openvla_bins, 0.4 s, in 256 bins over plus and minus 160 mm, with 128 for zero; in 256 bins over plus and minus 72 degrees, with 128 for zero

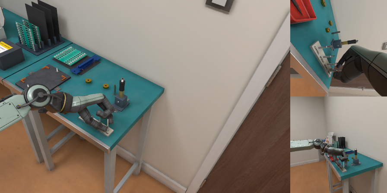R -139 98 831, 54 76 38, 54 -65 54, 6, tips 20 38 149, 21 74 150, 7 52 90, -13 48 79. Camera 702, 13 -72 -69

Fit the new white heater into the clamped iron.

127 131 130 128 128 128 15 128 128 128 128 128 128 128 128 128 128 128 128
